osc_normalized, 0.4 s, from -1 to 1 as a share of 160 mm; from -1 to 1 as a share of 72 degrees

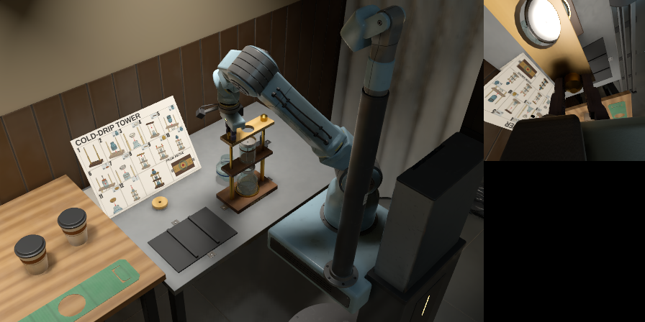R 511 64 308, 1 0 -100, -95 30 -1, 24. Base. Camera -513 946 1285, 57 -52 -63, -67 -74 0

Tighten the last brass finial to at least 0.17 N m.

[-0.024, -0.033, -0.007, 0.004, 0.000, -0.419, 1.00, 0.000, 0.000, 0.000]
